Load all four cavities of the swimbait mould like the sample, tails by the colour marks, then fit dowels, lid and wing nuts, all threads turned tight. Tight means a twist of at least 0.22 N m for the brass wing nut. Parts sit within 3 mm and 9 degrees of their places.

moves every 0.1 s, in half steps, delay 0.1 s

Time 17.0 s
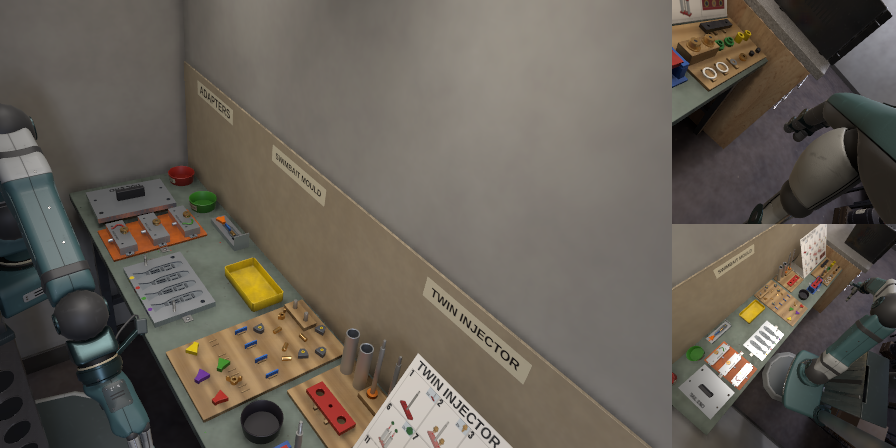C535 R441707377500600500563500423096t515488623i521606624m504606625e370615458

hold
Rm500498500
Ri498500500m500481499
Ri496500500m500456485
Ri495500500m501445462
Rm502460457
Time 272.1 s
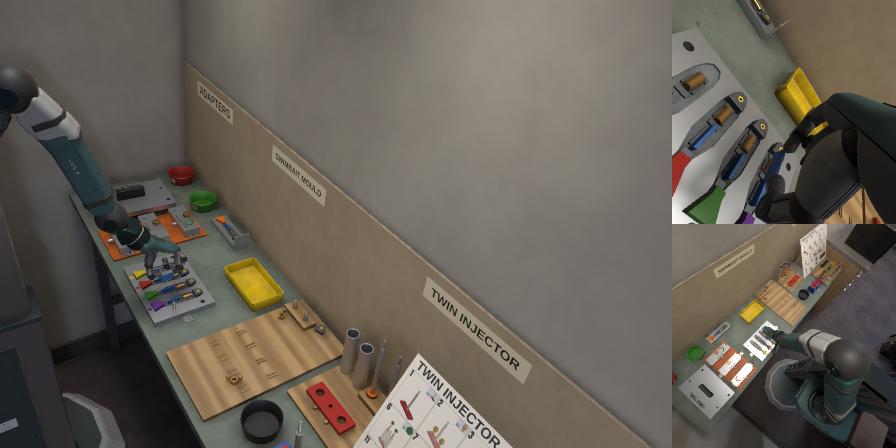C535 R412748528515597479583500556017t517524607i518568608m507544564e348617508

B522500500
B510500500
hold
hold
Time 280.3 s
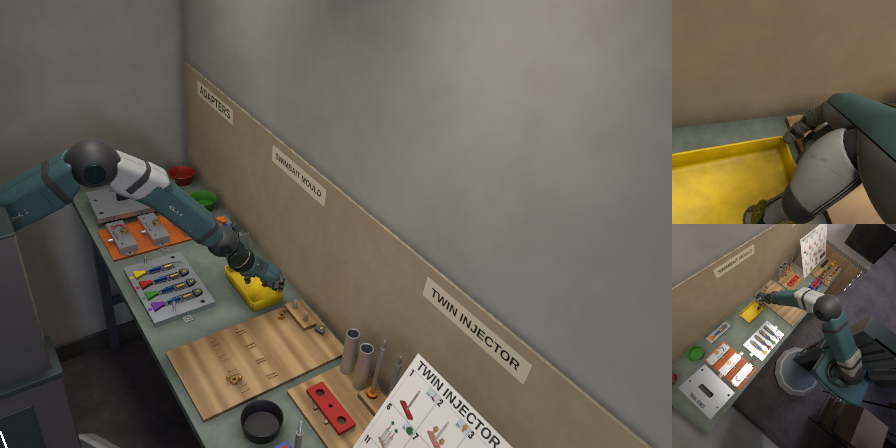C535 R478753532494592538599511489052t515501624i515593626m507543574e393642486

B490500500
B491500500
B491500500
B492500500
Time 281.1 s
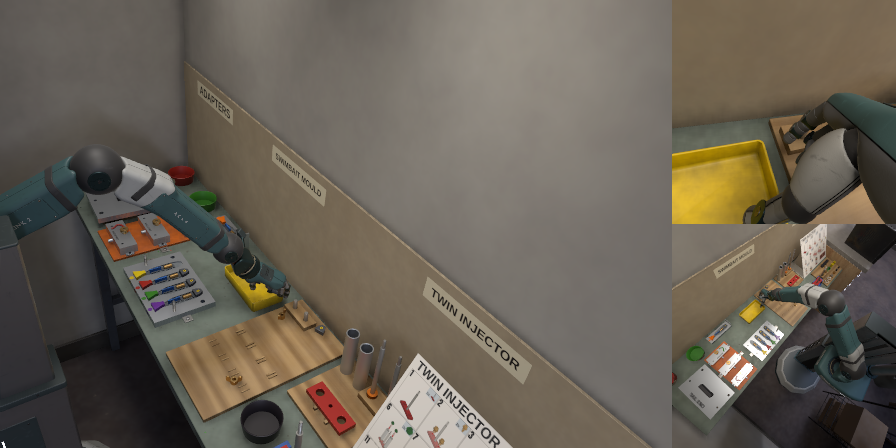C535 R482753526494592538599511489052t515501624i515593626m507543574e398642480

B497500500
B497500500
hold
hold
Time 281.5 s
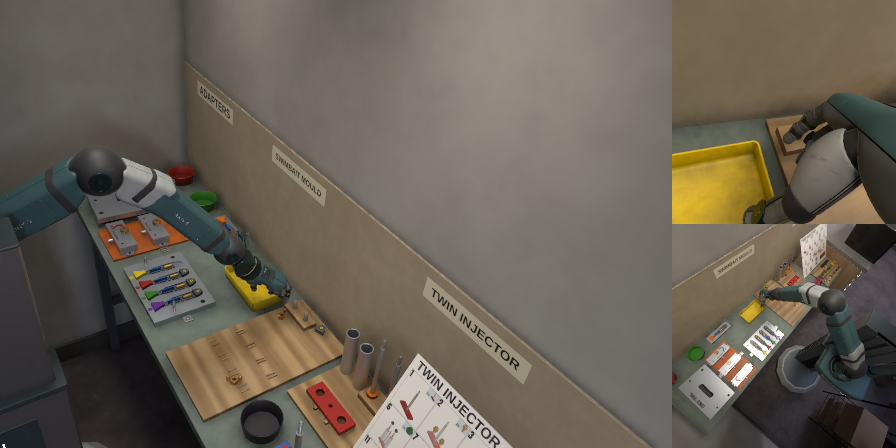C535 R483753525494592538599511489052t515501624i515593626m507543574e398642479

hold
hold
B499500500
B498500500
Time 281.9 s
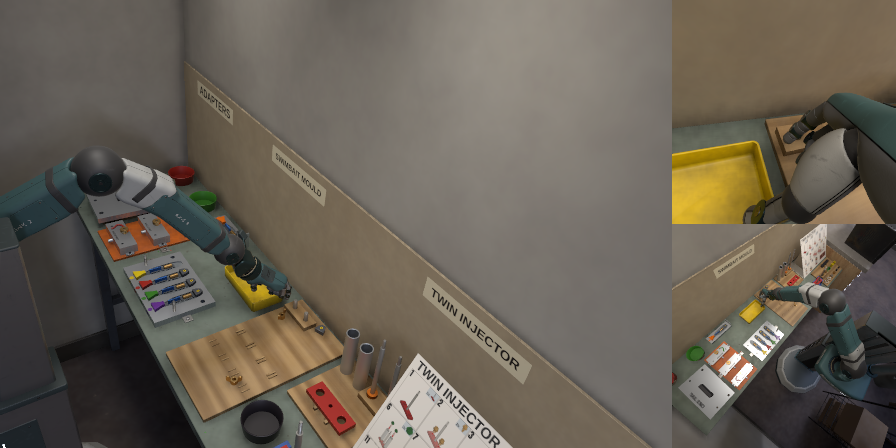C535 R483753525494592538599511489052t515501624i515593626m507543574e399642479

B498500500
B498500500
B497500500
B497500500
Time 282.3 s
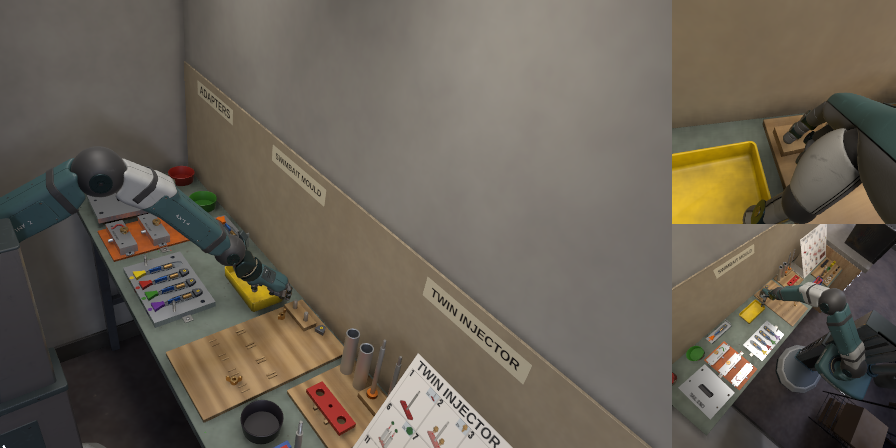C535 R483753524494592538599511489052t515501624i515593626m507543574e399642478

B497500500
B497500500
B496500500
B496500500
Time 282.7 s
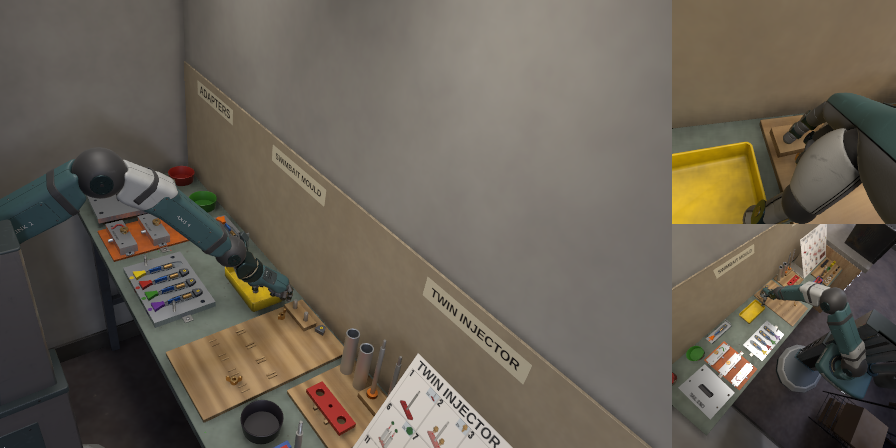C535 R484753523494592538599511489052t515501624i515593626m507543574e400642477

B495500500
B495500500
B495500500
B495500500
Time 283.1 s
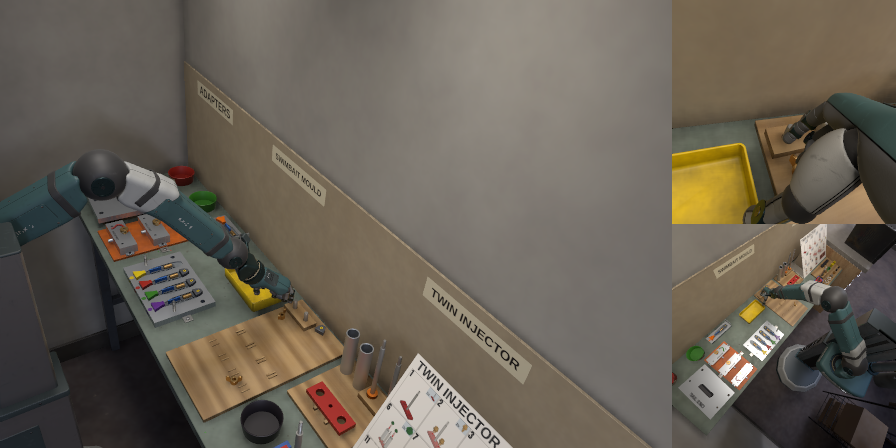C535 R486753521494592538599511489052t515501624i515593626m507543574e401642475

B495500500
B495500500
B495500500
B494500500
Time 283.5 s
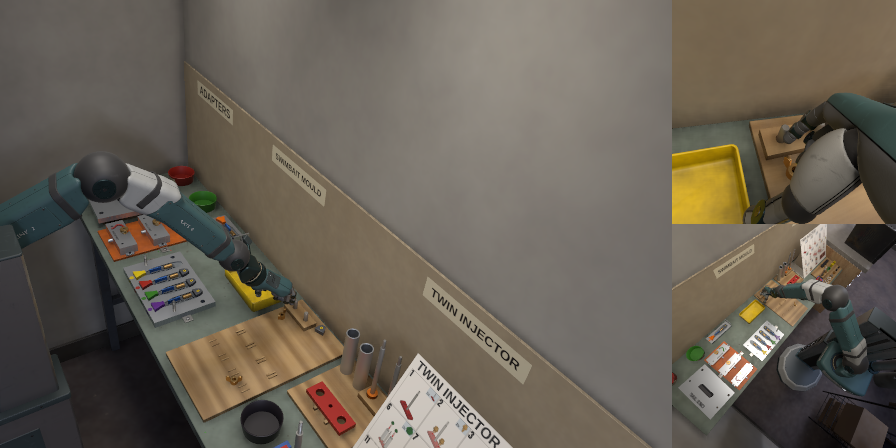C535 R487753520494592538599511489052t515501624i515593626m507543574e402642474

B494500500
B494500500
B495500500
B495500500
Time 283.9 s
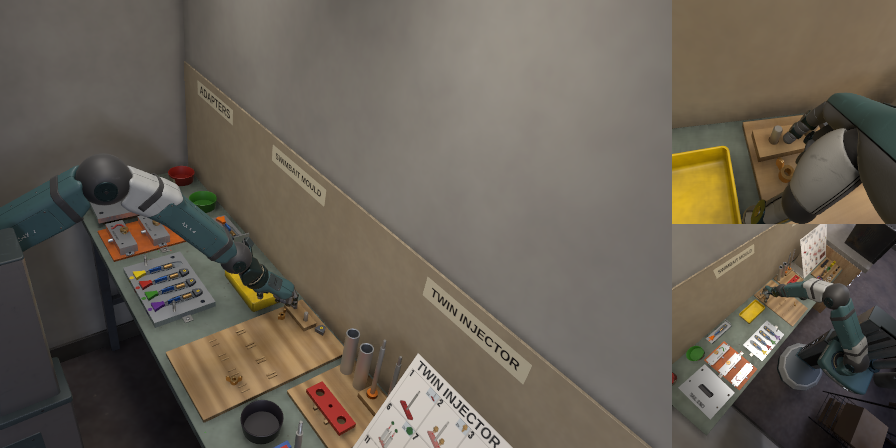C535 R488753518494592538599511489052t515501624i515593626m507543574e404642472

B495500500
B494500500
B494500500
B495500500
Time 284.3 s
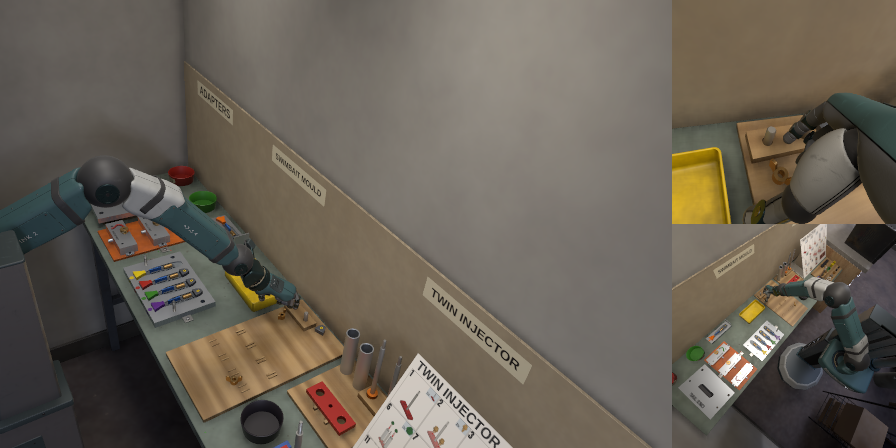C535 R489753516494592538599511489052t515501624i515593626m507543574e405642470

B495500500
B495500500
B495500500
B495500500
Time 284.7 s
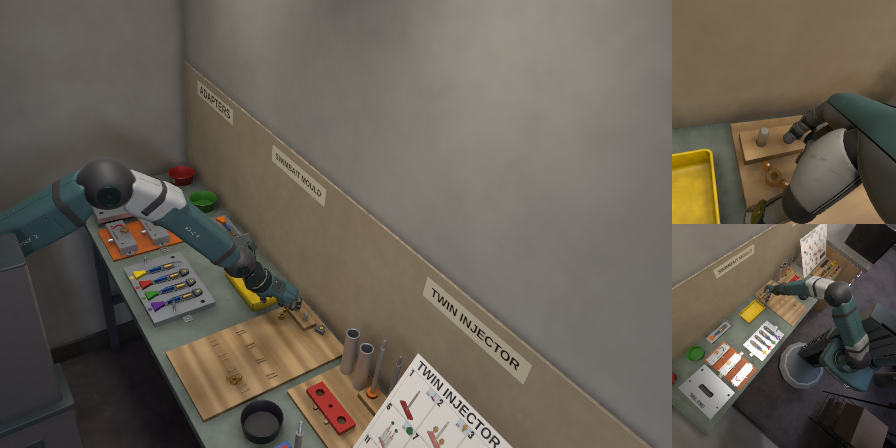C535 R491753514494592538599511489052t515501624i515593626m507543574e406642468

B496500500
B496500500
B496500500
B496500500
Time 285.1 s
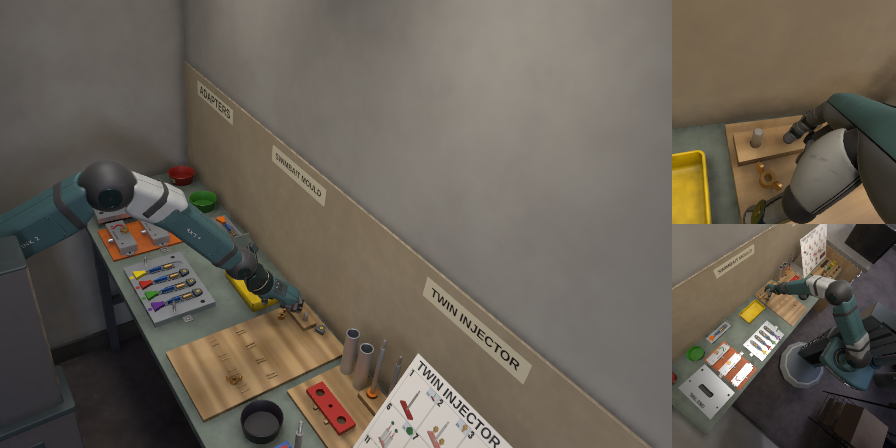C535 R492753513494592538599511489052t515501624i515593626m507543574e407642467

B497500500
B497500500
B497500500
hold
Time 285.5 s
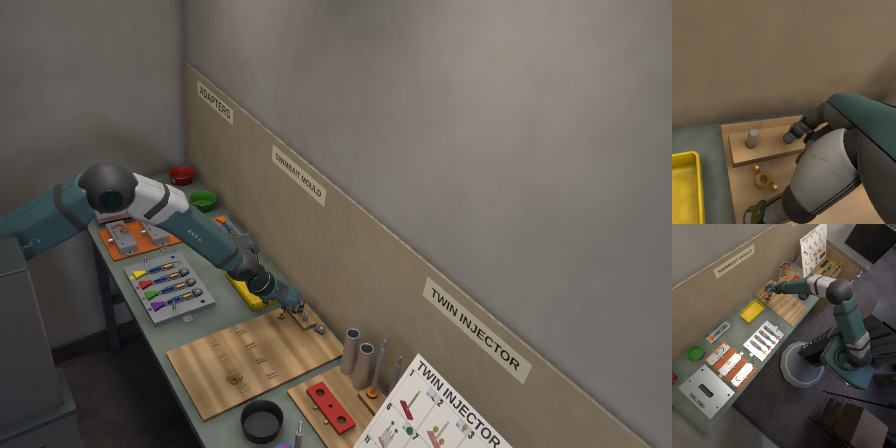C535 R492753512494592538599511489052t515501624i515593626m507543574e408642466

B498500500
hold
hold
B499500500
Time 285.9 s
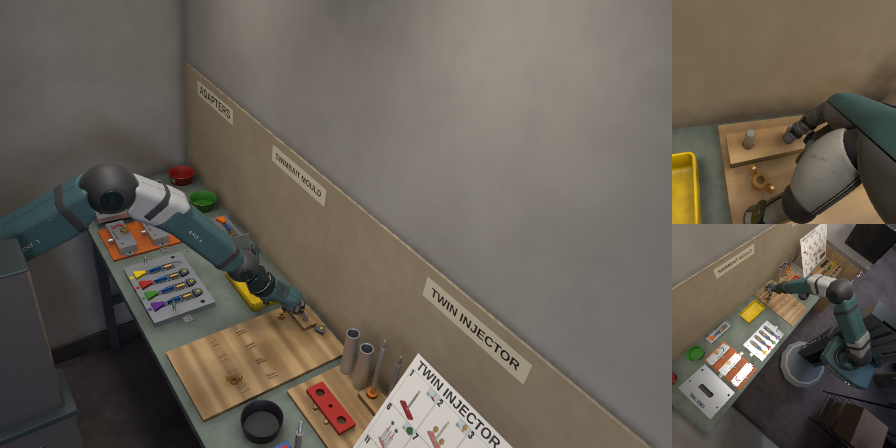C535 R493753511494592538599511489052t515501624i515593626m507543574e409642465

hold
B496500500
B488500500
B481500500
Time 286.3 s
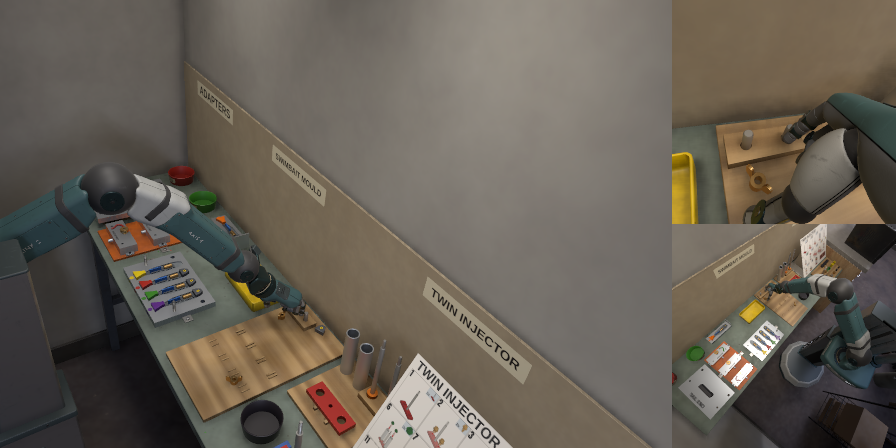C535 R494753510494592538599511489052t515501624i515593626m507543574e409642464

B483500500
hold
hold
hold
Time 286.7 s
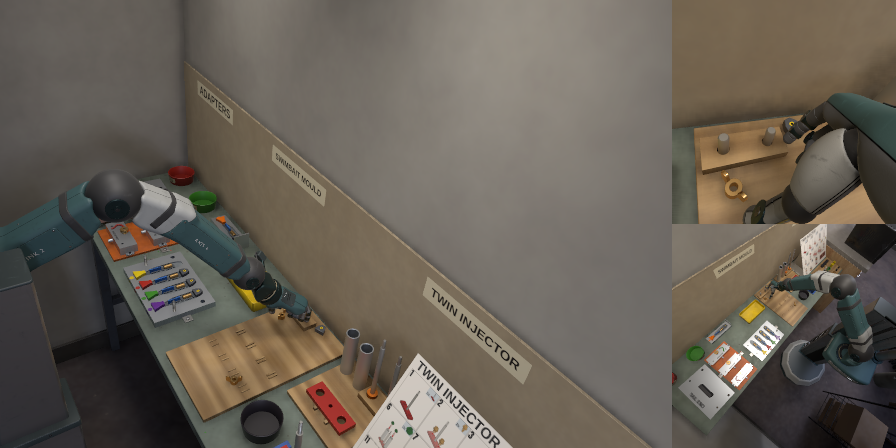C535 R497753506494592538599511489052t515501624i515593626m507543574e412642460

hold
hold
hold
hold
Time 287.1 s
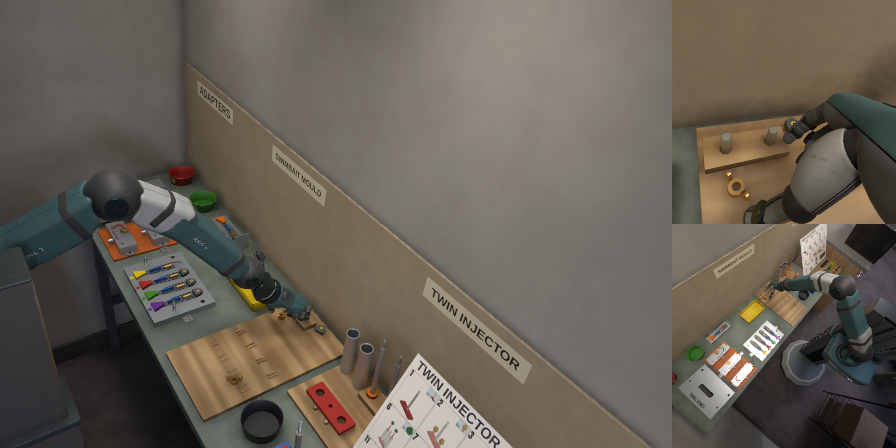C535 R497753506494592538599511489052t515501624i515593626m507543574e412642460

R524500509
R549500518
R556500521
R547500519
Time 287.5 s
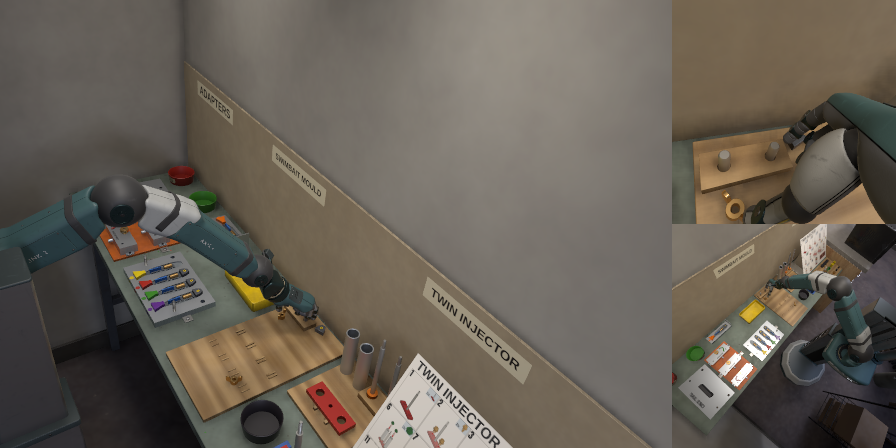C535 R505753509493592538599511489052t515501624i515593626m507543574e415648461

R527498511
hold
hold
R500500498
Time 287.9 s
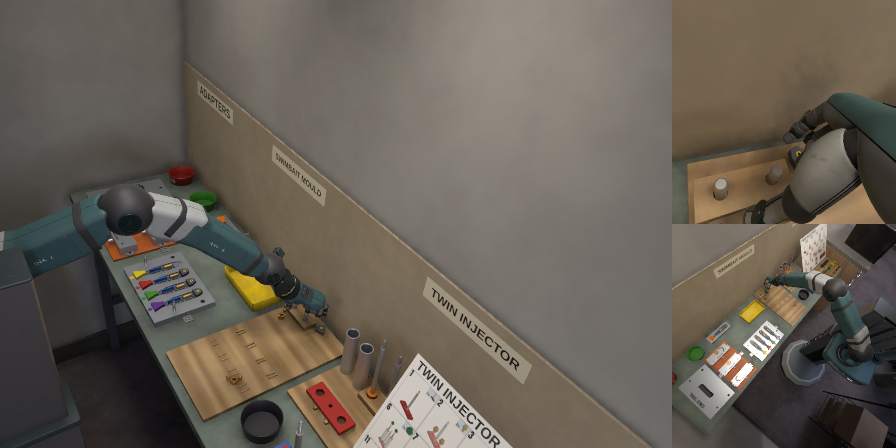C535 R508753510494592538599511489052t515501624i515593626m507543574e417651461

R502502500
R502516500
R504528501
R502530502
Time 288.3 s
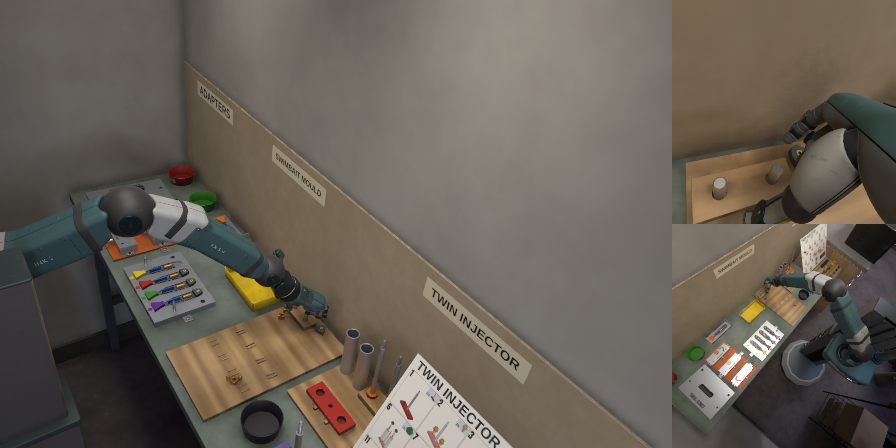C535 R508756510494592538599511489052t515501624i515593626m507543574e418653462

R502524500
R498514492500502500500
R499504484
R498500480500504500500
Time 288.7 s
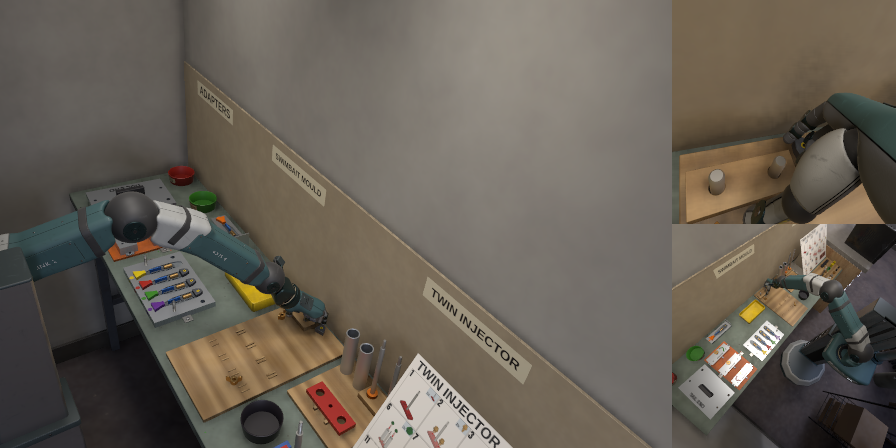C535 R509759509494592538599511488052t515501624i515593626m507543574e419655461

R497500478
R497500478500504500500
R499500476
R499500476500504500500
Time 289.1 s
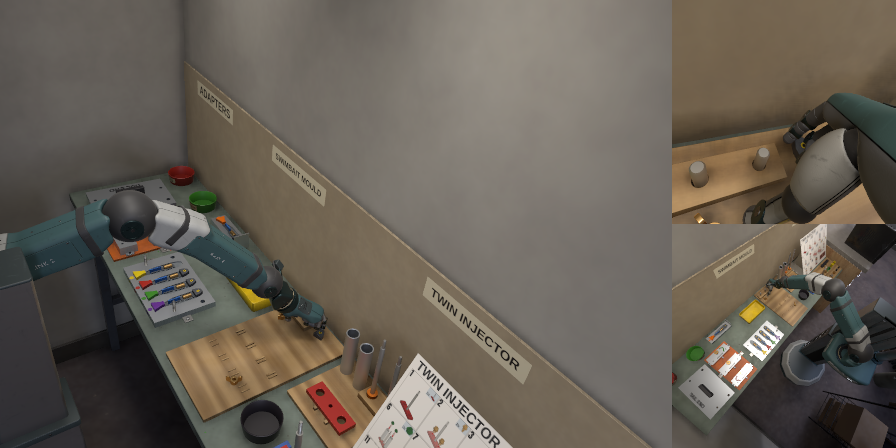C535 R508759504495592538598511486052t515501624i515593626m507543574e418653460

R499500476
R498498480500502500500
R499500484500502500500
R498500490
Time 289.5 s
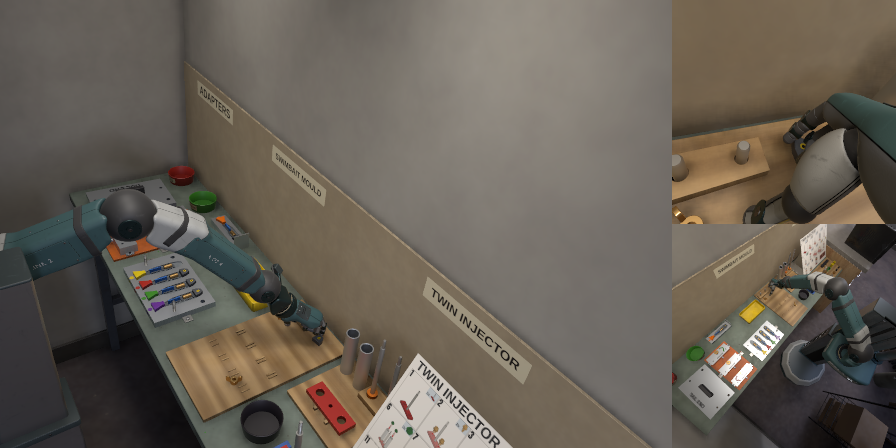C535 R508759501496592538598511484052t515501624i515593626m507543574e418651458

hold
hold
R502498500
R502490502
R500478502
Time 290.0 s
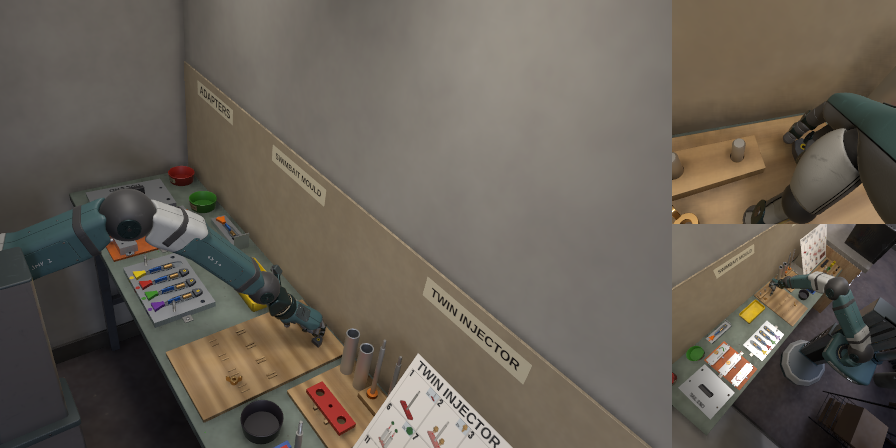C535 R508759500496592538598511484052t515501624i515593626m507543574e418651458

R498472502
R498472502
R498482502
R500492502
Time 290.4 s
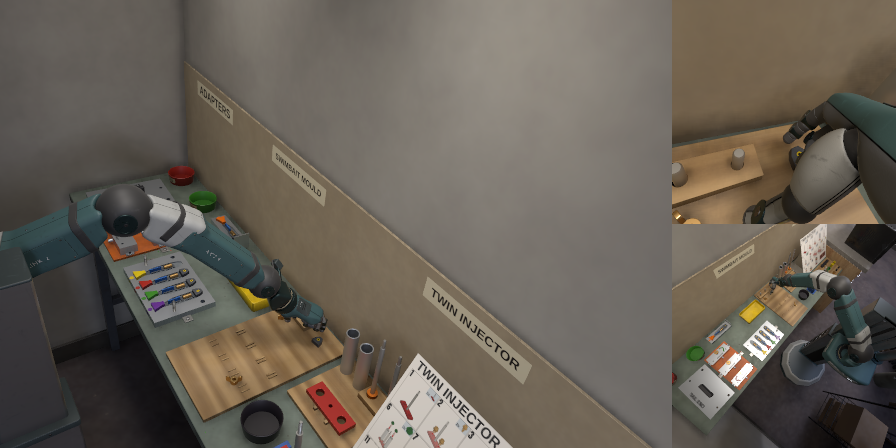C535 R508754500496592539598511484052t515501624i515593626m507543574e417648457

hold
hold
R505500497489484494500t500503500i500496498
R513500495477466489500t500508495i500489487
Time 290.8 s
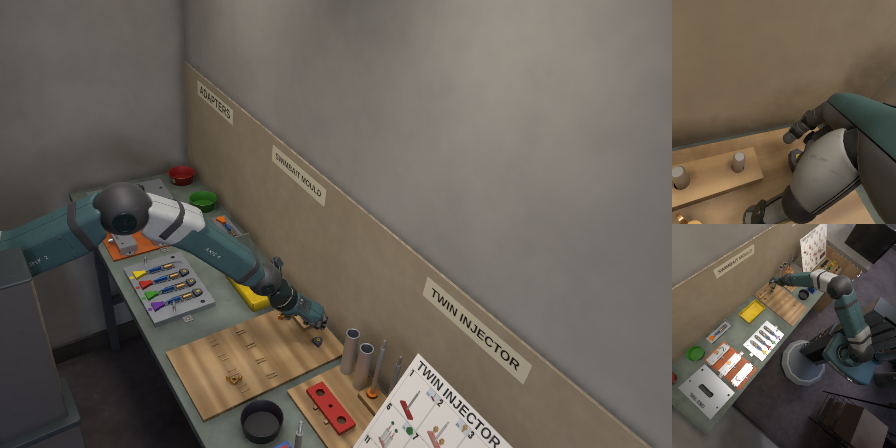C535 R508753500496593536599509488050t515502624i515591625m507543574e417648457

R519498492466452483500t500511486i501487482
R520498490461444480500t500511483i501490486
R520500490457440479500t500509487i501491494
R520500490455438479500t501509494i501495499
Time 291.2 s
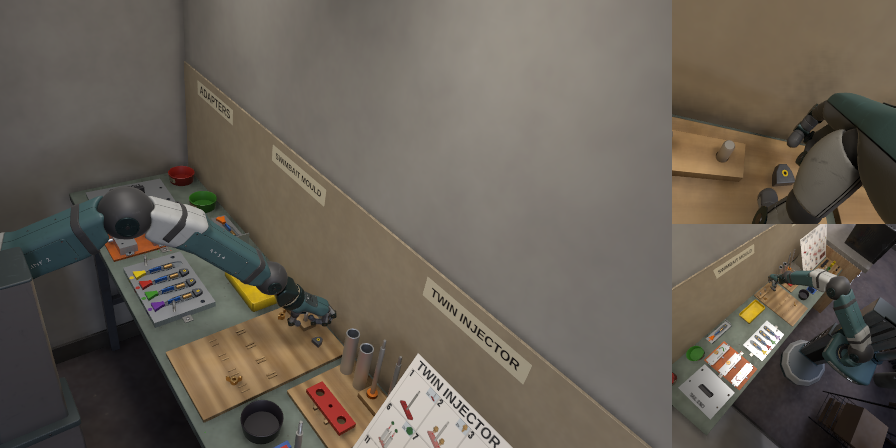C535 R512753497500600508597498526028t516516608i516575608m507543574e418650457

R520498490456440477500t500502498i500499499m500500499
R518500490459444478500t501504500i501497500m499500500
R514502491466454483500i500497500
R509502494475466487500
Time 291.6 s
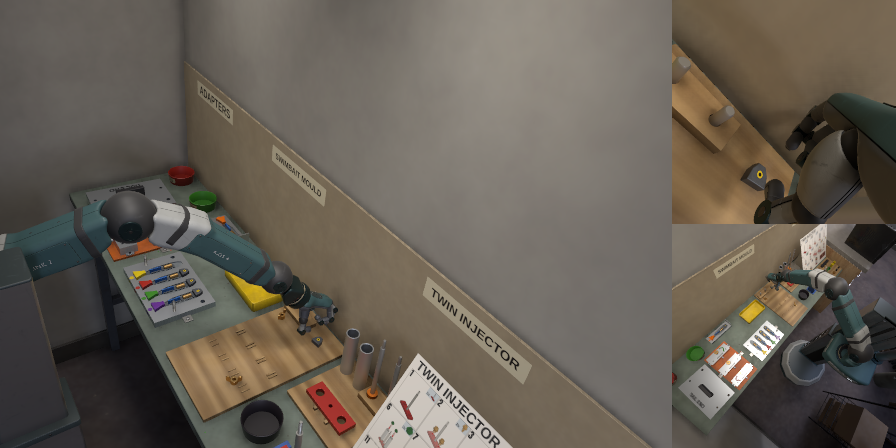C535 R517753494517597481578498562020t517522607i517571608m506543574e419653457

R505500497486482493500t500502500
Rt500501499i500498499m501500500
Rt500502499i501496499m501500497
R500500500500500500500t500500499i500499500m500501500
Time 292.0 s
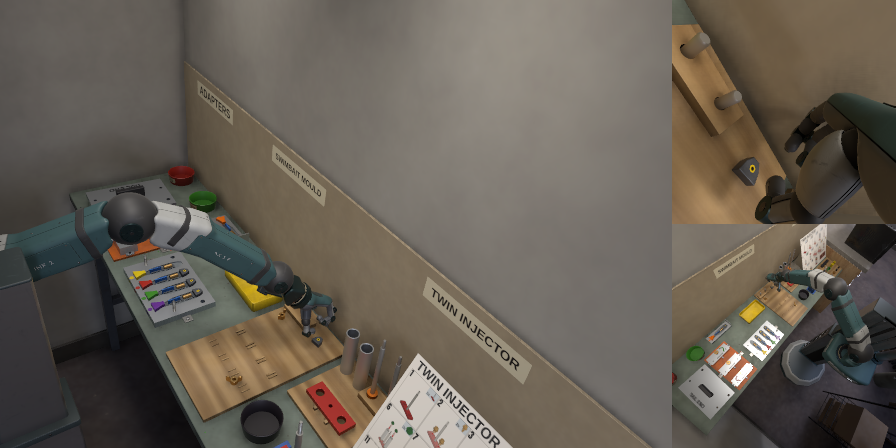C535 R518753493522595477573500568017t517524606i517568607m506543574e419653458

Rt500501500i500501501m500500501
R500502500
R500522500
R500542500
R500548500
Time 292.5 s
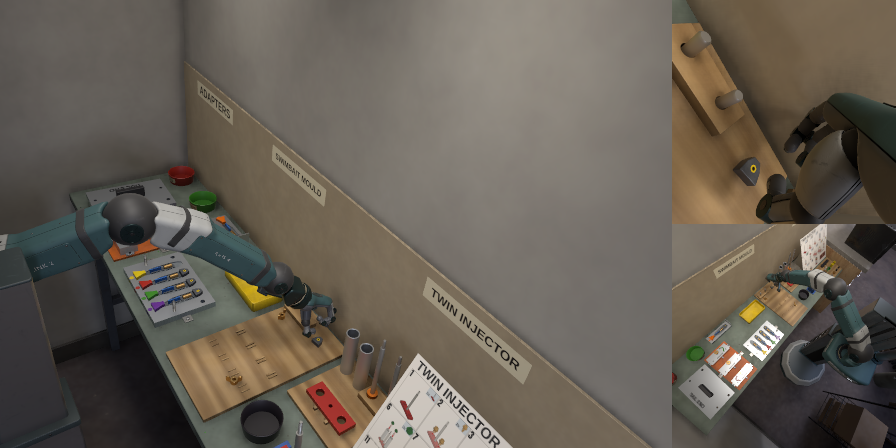C535 R518756493522595477573500568016t517525606i517569608m506543574e420656458

R500540500500498498500
R500522500
R498508500500500500500
R500500500
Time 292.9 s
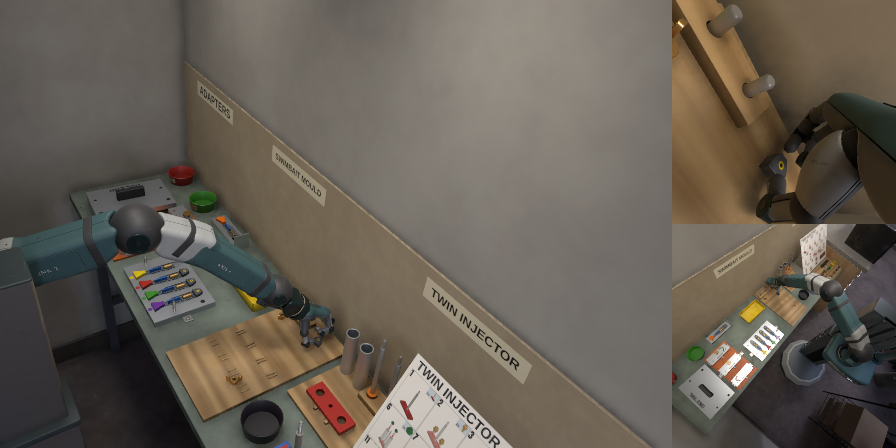C535 R518763493522595477572500569016t517525606i517569608m506543574e421659458

Rt501505500i501495500
hold
Ri500495500
Ri500495500
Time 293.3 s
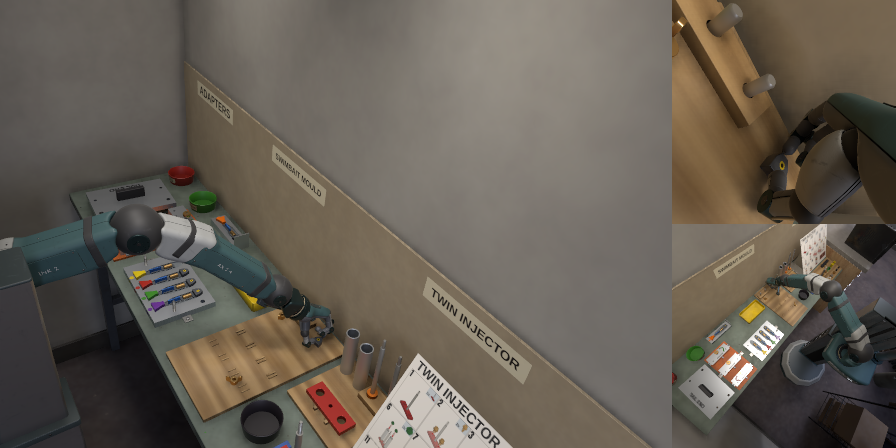C535 R518763493522595477573500569010t517529606i518565608m506543574e422660458

Ri500495500
Rt499499499i500498499
Rt500501498i501497497m500500498
Rt500504498i501496497m500500497
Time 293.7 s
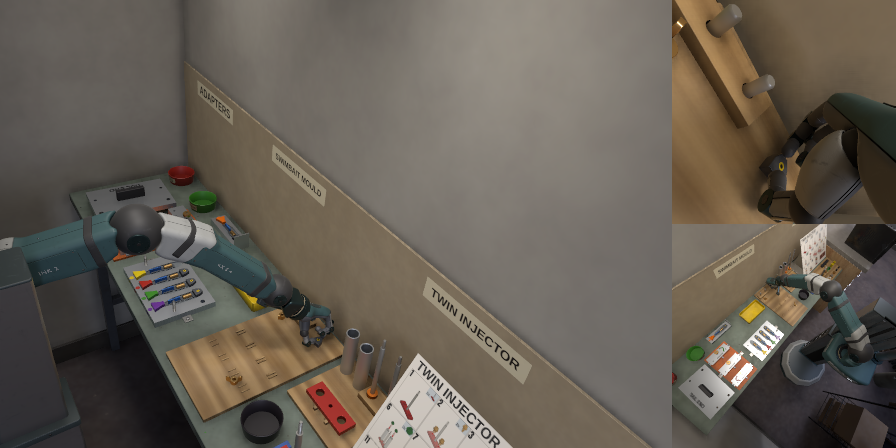C535 R518763493522595477573500569010t517528606i518562608m506543574e422660458

Rm500500497
R500500500505506503500t500505498i501494498m500500497
R502500500508514509500m500500497
R502500498513520512500m500500497
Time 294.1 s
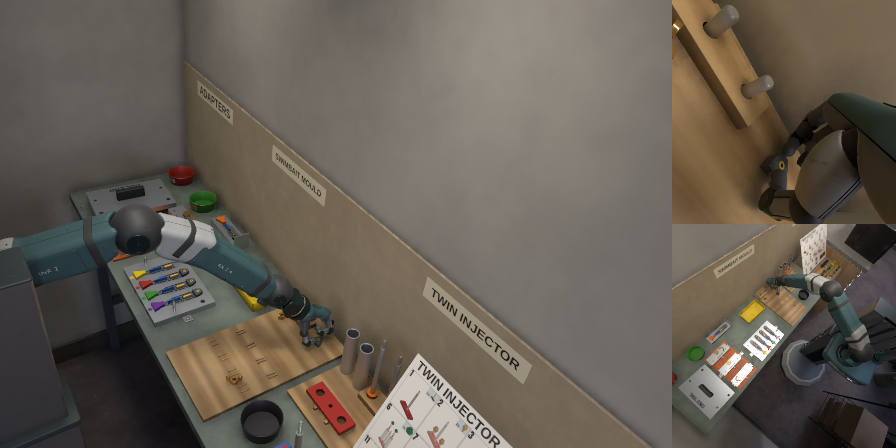C535 R518763493518596479576500565009t517529606i518563608m506543570e422660458

R502500498515522511500m500500497
R502502498514522509500
R502502498512518508500m500500497
R500502498507510505500
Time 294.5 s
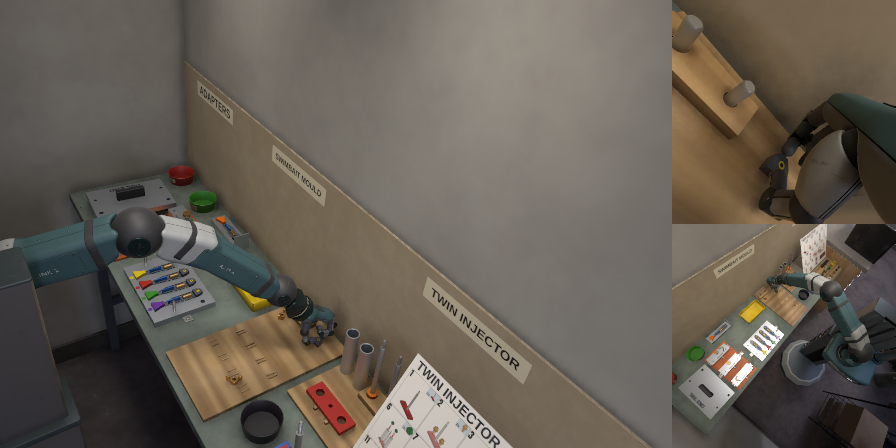C535 R518763493509599486585500553009t517530606i518563608m506543566e422661458

Rm500500497
hold
R500502500500500500500
R500500500m500501499
R500492500
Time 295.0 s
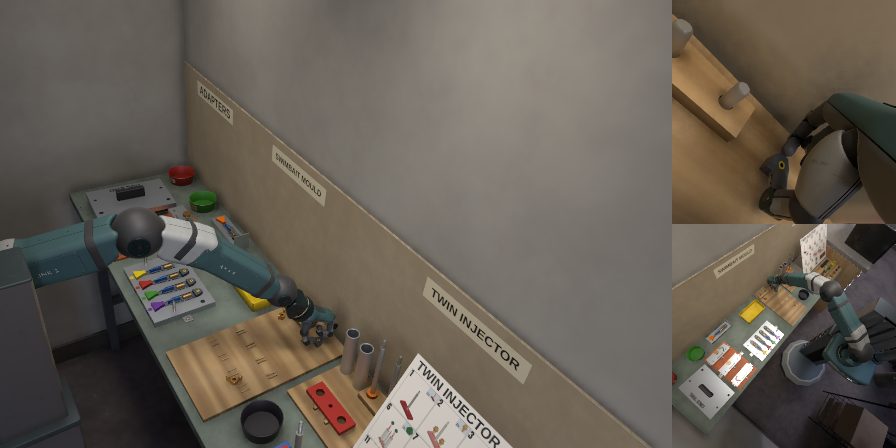C535 R518763493508599487586500551009t517530606i518563608m507543564e422661457

R496482501
R472474496
R445472491500498500500
R411476484500496500500
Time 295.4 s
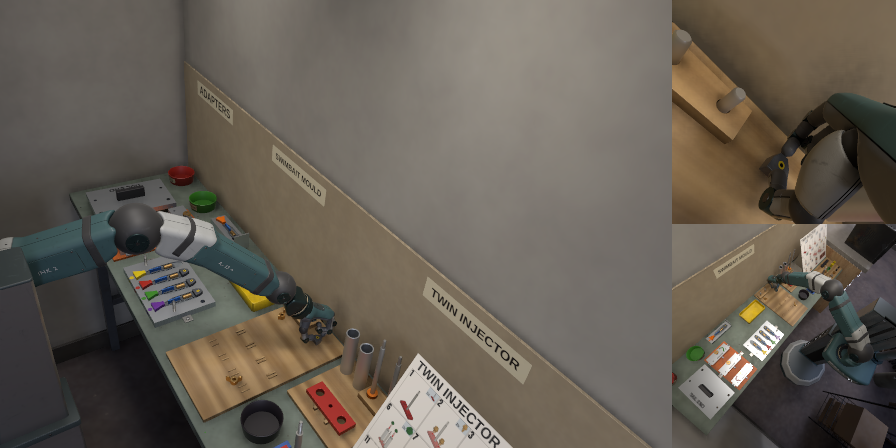C535 R514760492508599487586500552009t517530606i518563608m506544563e419653457

R388484481500496500500
R373488478500496500500
R368488477500496500500
R375488478500494502500
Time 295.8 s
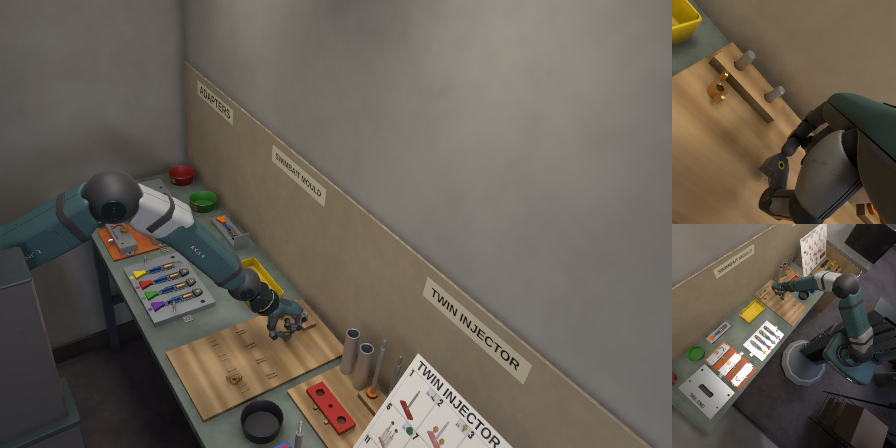C535 R490756489510599488584498554009t518530606i518563608m506544563e409634455

R386490482498494502500
R407492485
R432494490500498502500
R464496495
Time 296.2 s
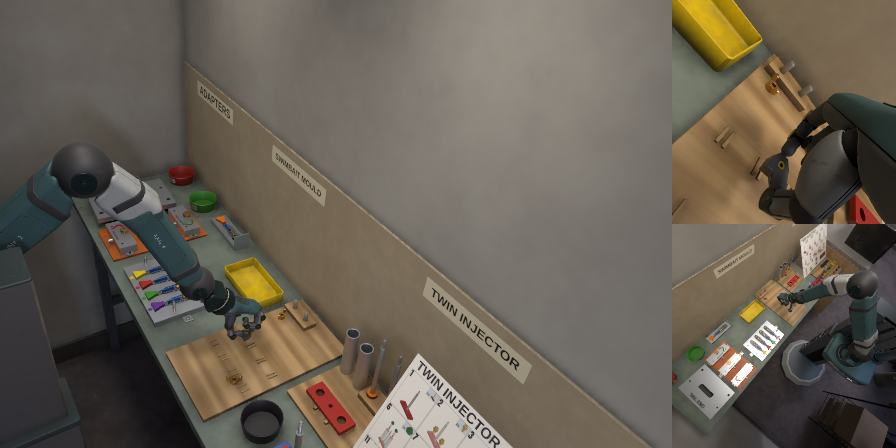C535 R470754485510599488582499557009t518530606i518563608m506544563e402626454

R487500499
hold
R500500500
hold
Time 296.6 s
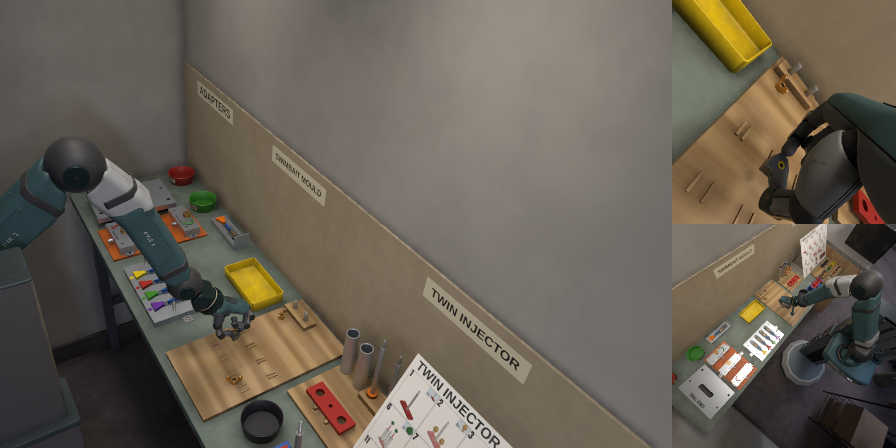C535 R465754485509599488582499557009t518530606i518563608m506544563e400624454

B505500500
B515500500
B527500500
B536500499
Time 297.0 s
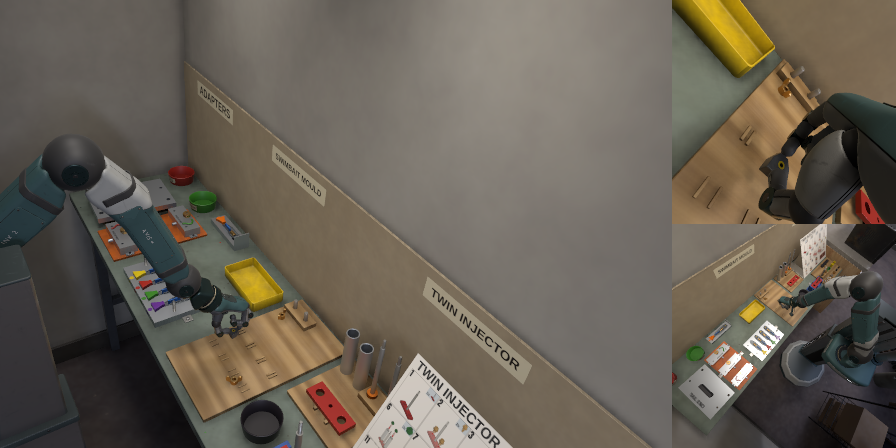C535 R462754489509599488582499557009t518530606i518563608m506544563e396624459

B545500499
B553500499
B561500499
B565500499
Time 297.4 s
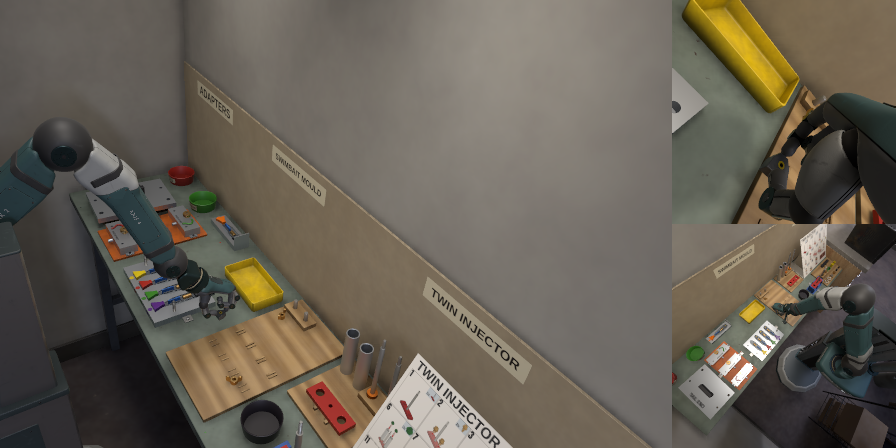C535 R451754504509599488582499557009t518530606i518563608m506544563e388624471

B568500499
B569500499
B569500499
B566500499
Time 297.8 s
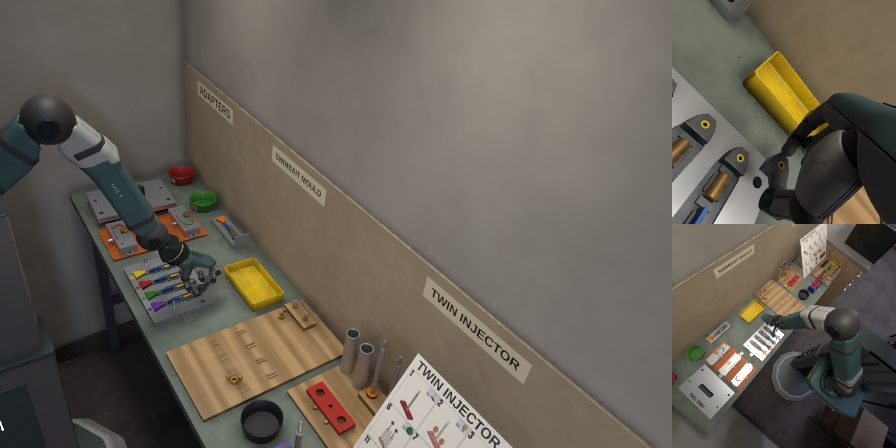C535 R435754527509599488582499557009t518530606i518563608m506544563e371624494

B562500499
B557500499
B550500499
B542500499
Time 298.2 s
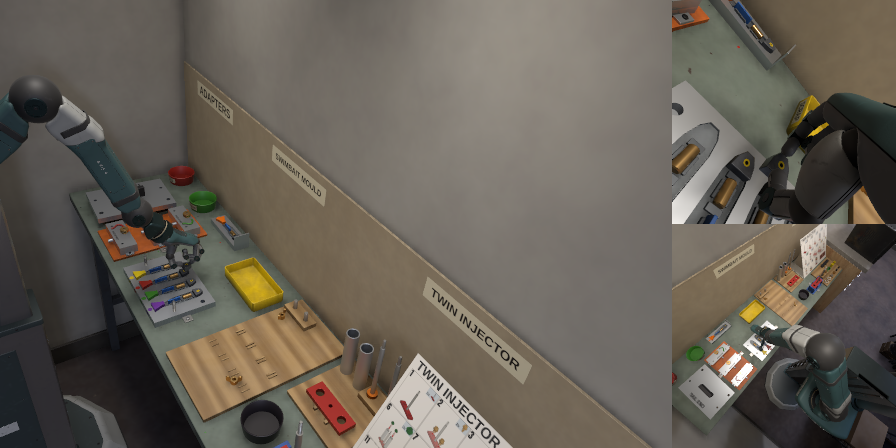C535 R420754548509599488583499556009t518530606i518563608m506544563e356624515

B532500500
B522500500
B510500500
hold
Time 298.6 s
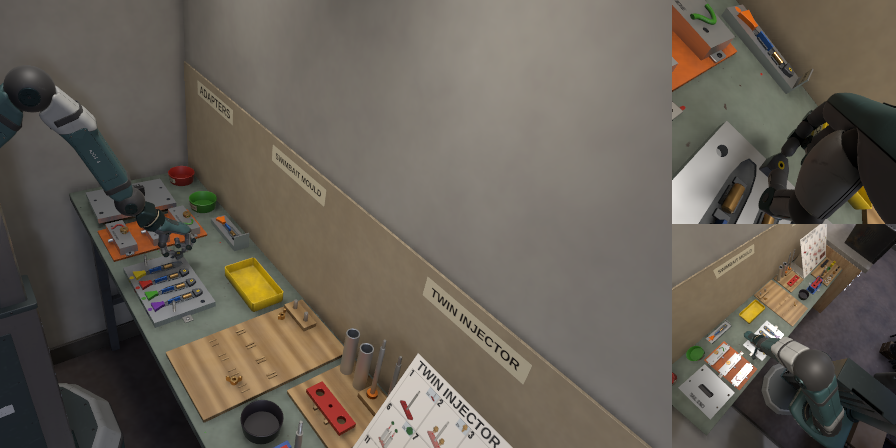C535 R413754558509599488583499556009t518530606i518563608m506544563e348624527

hold
hold
hold
hold
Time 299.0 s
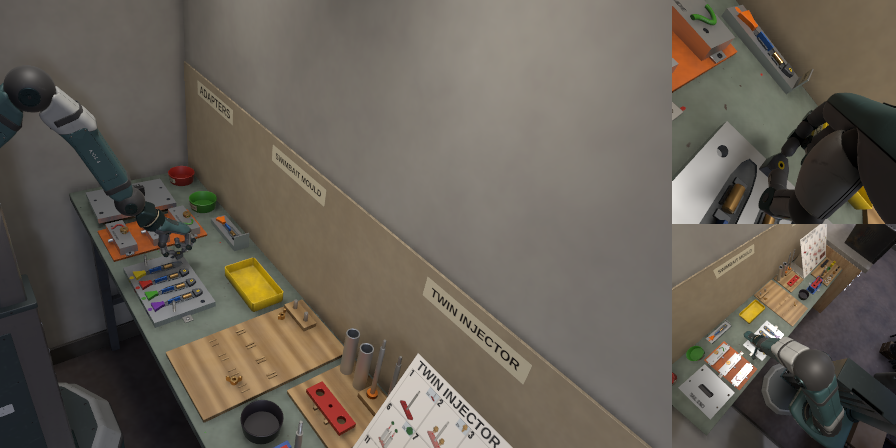C535 R413754557509599488583499556009t518530606i518563608m506544563e347624527

hold
R495516503502502500500
R491534506
R493538506502502502500
